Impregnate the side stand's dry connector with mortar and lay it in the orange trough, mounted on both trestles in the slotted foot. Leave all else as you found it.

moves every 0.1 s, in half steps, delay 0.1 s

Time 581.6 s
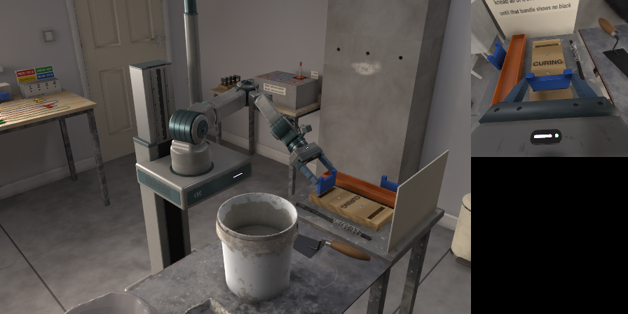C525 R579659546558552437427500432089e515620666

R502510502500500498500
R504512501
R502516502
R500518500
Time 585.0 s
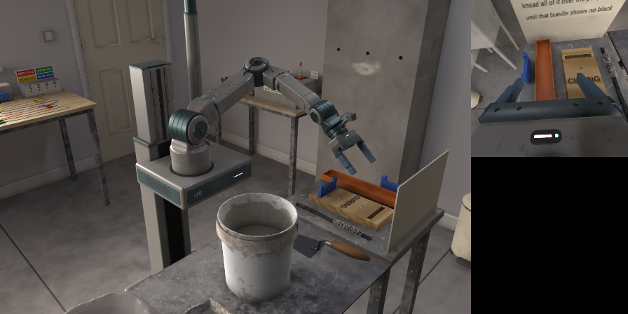C525 R615652551551567446427500432110e530597647

R582498511509500509500
R568498509509498507500
R549496506506498503500
R533496504
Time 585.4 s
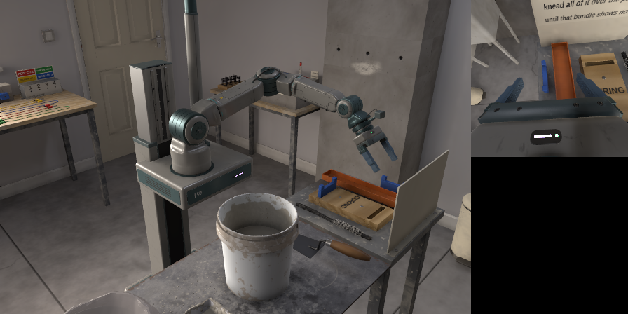C525 R632652553546574451427500431110e538602638

R517498504502500500500
hold
hold
hold
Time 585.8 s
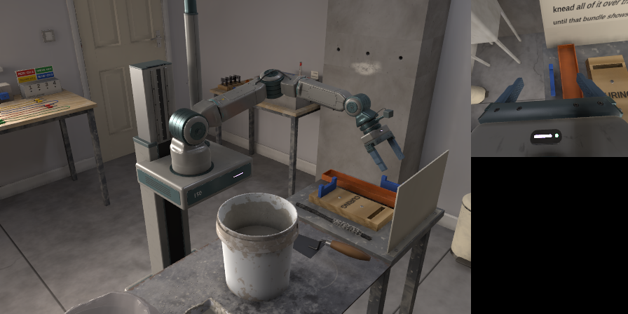C525 R635652554546574451427500431110e539603637

hold
R501512496500500500460
R503524494500500500460
R507542489500500500460
R508554485500500500460
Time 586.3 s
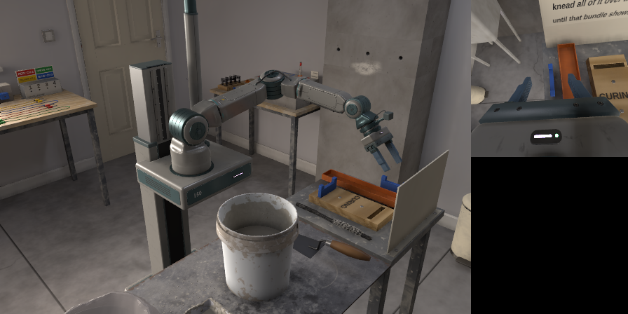C525 R635656553546574451427500431070e540605636

R510554485500498500464
R509550489
R507540491500500500500
R505532495
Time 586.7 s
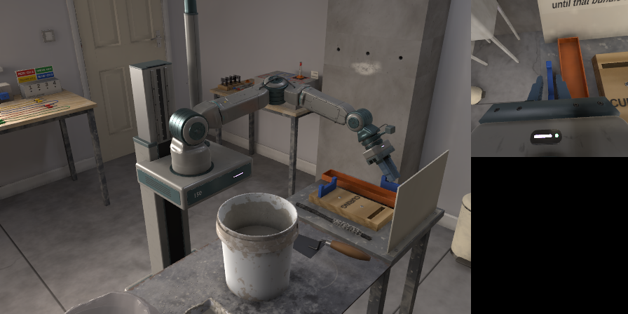C525 R637667550546574452428500431026e543610633

R503522496
R502512498
R502506498
hold
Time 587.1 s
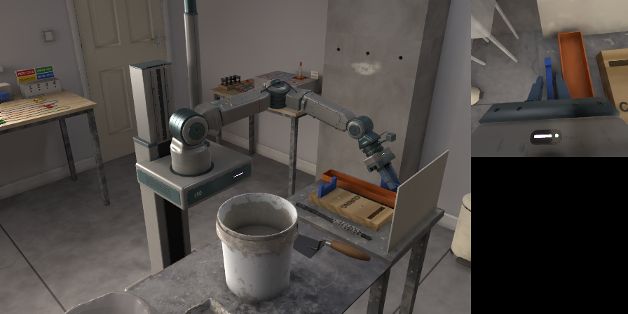C525 R638671549546574452428500431026e544612632

hold
hold
R498498500500500500474
hold
R500500500
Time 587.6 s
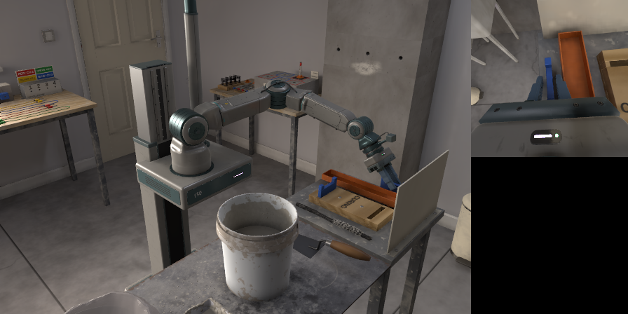C525 R638671549546574452428500431011e544612632

hold
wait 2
R500490500
R500476500
R498458498500498500500
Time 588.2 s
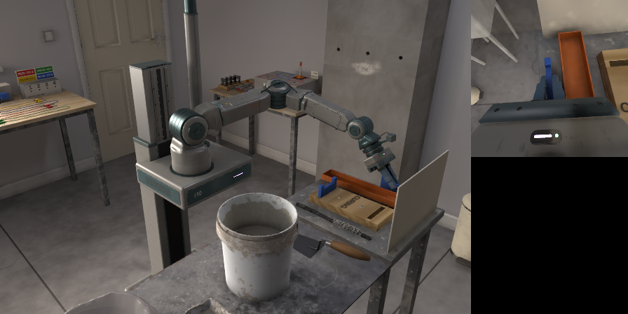C525 R638670549546574452428500431011e544611632

R496446497500496500500
R492446489500488500500e493456493
R489452481500478500500
R482468470500466500500
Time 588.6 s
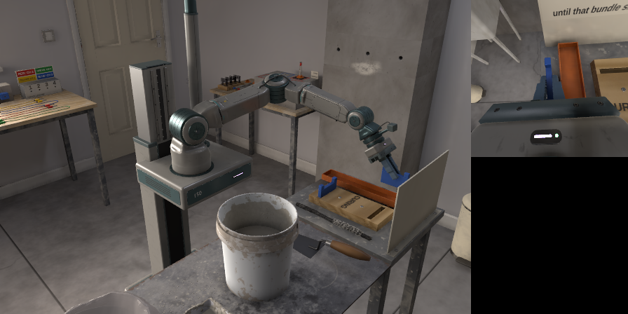C525 R637660548549574455432500426011e542601631

R477482465500456500500
R475496461500450500500e497420432
R473500461500446500500e504442425
R472502459500442500500e509462420
